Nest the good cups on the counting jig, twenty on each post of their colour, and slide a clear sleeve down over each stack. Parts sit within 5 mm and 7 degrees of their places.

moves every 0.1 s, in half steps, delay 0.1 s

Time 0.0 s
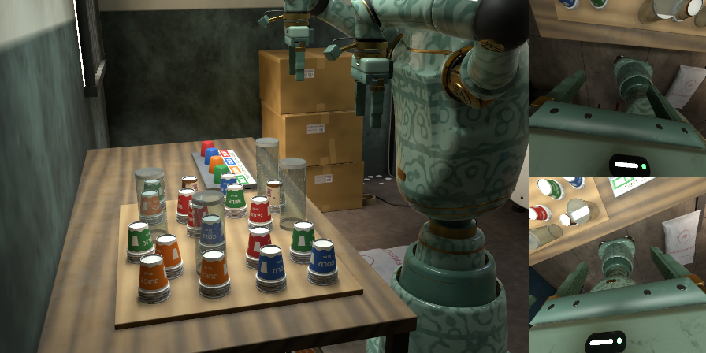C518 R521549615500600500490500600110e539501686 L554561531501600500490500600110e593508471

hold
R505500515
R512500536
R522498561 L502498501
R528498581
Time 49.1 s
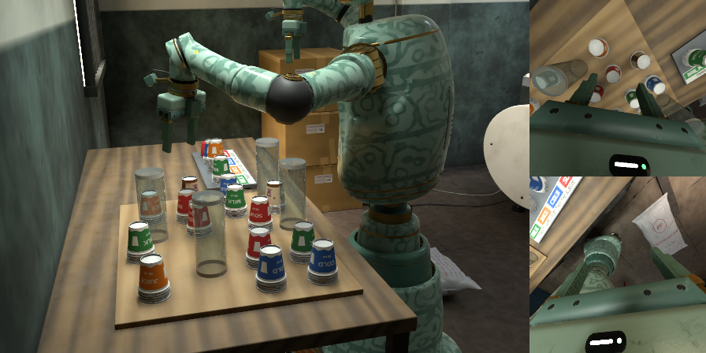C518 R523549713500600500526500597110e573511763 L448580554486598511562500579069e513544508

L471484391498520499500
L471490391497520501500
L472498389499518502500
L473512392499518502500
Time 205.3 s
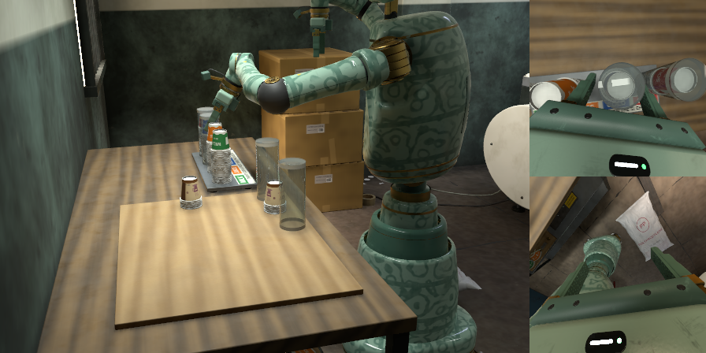C518 R548549754500600500526499597110e599511804 L455591668450586504508500600074e506556599

L508422486499500497500
L515412474500500496500
L525424459500500494500
L534446443499500491505
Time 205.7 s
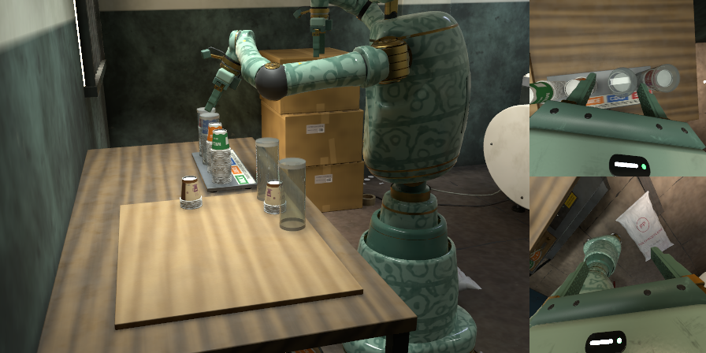C518 R548549754500600500526500597110e599511804 L459574663452588504508500600074e506546594

L544472425498500488500
L551494411498500488500
L554506403499500487500
L557510402499498487500
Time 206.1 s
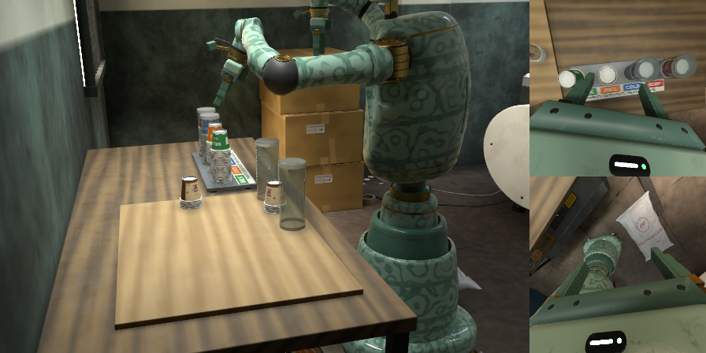C518 R548549754500600500526500597110e599511804 L469572645459591504508500600079e512543577

L557512402499498487500
L557514402498500484500
L558514400498500484500
L560514401497500486500
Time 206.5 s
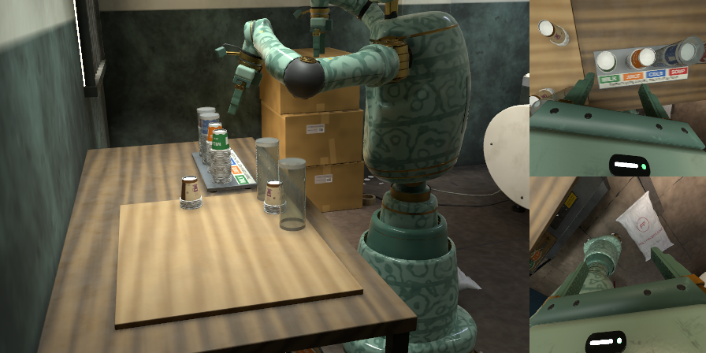C518 R548549754500600500526500597110e599511804 L481574624468595503508500600079e526542559

L560514401499500487500
L557514402500500485500
L556516404497500486500
L553518407497500486500
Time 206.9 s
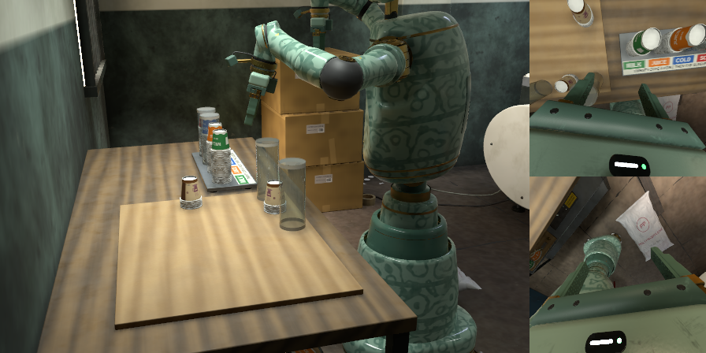C518 R548549754500600500526500597110e599511804 L493577604476597502508500600079e546540545

L543520425498500488500
L533522444499500491500
L518520471
L506514490
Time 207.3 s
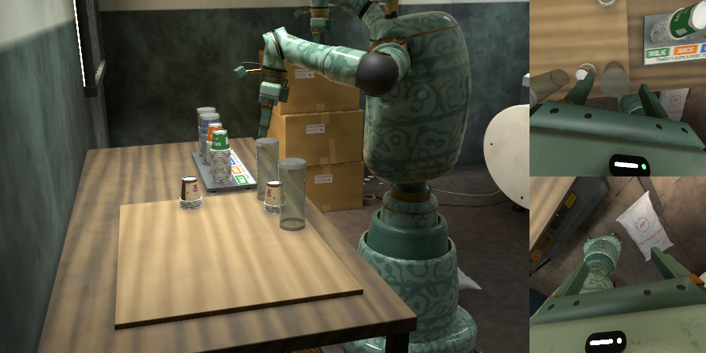C518 R548549754500600500526500597110e599511804 L500582592483598502508500600079e560537540

hold
hold
hold
L506512502
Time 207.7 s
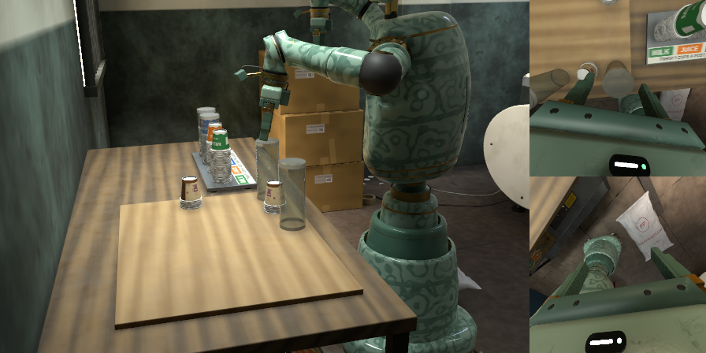C518 R548549754500600501526499597110e599511804 L500582592483598502508500600079e560537540

L509530504
L506546500
L503554499499500502486
L501544498
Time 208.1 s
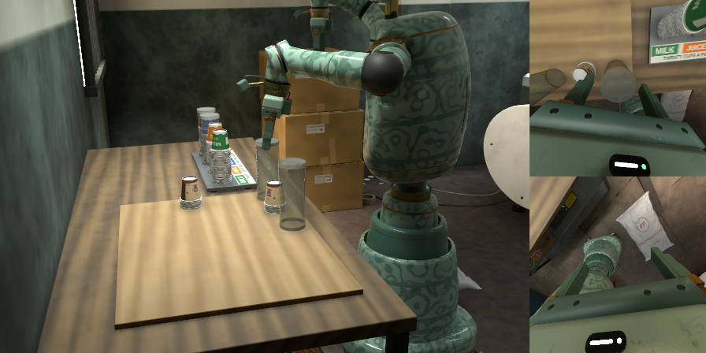C518 R548549754500600501526499597110e599511804 L501592592483598501508500600071e561537540

L502524501500500500500
L502508501
hold
hold
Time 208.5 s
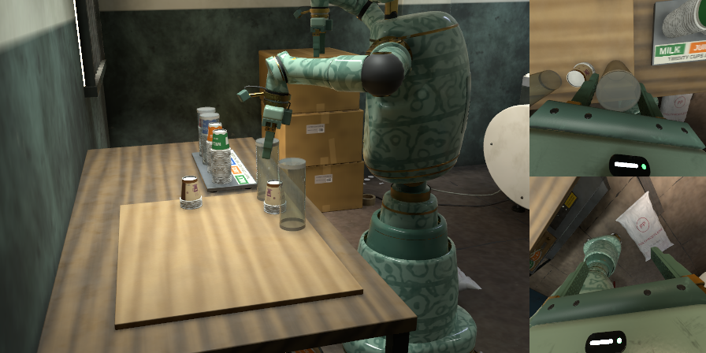C518 R548549754500600501526499597110e599511804 L501595592483598501508500600065e561537540

hold
hold
L500500500500500500497
L500500500500500500496
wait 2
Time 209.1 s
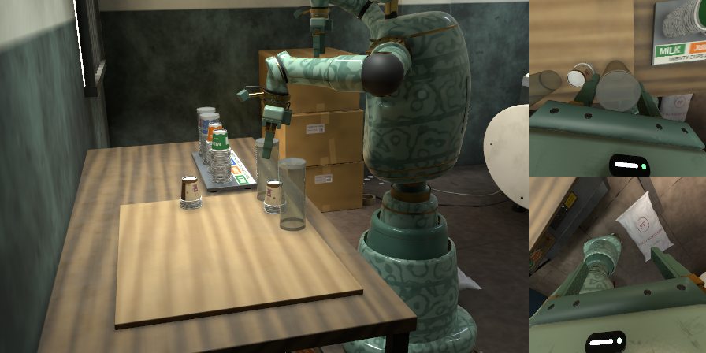C518 R548549754500600501526499597110e599511804 L501595592483598501508500600062e561537540

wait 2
L499472502
L498444504
L496418509
L491402516
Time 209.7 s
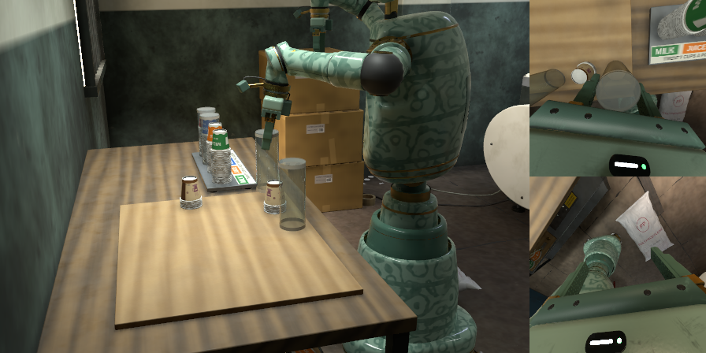C518 R548549754500600501526499597110e599511804 L501584593482598501508500600061e560537540

L483396526501502498500
L475398535501504498500
L465406548500504500500
L457416563500504500500e398486556
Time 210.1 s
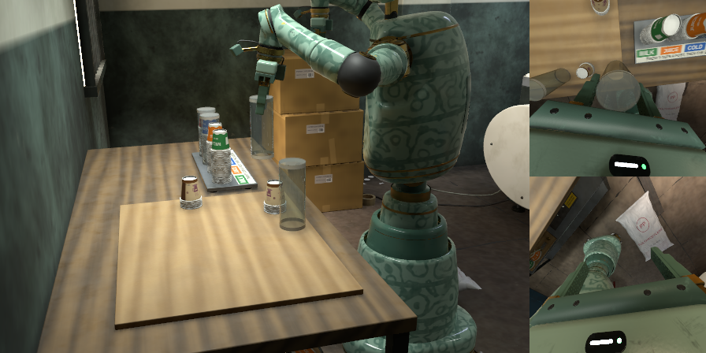C518 R548549754500600501526499597110e599511804 L495563600483598502510500599061e544538546

L448430574500506500500e406464561
L443444581500508500500e417452566
L439460585500508500500e426450571
L438470589499508502500e436450573
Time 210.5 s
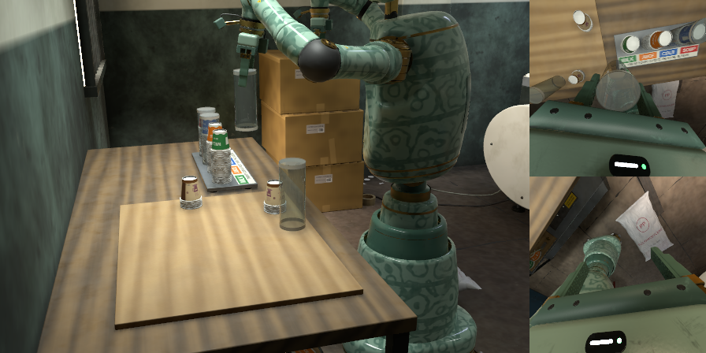C518 R548549754500600501526499597110e599511804 L483551616484599503515500599061e526529560

L435478590499508502500
L435484590501508503500
L438492589502508501500
L443498583501508503500
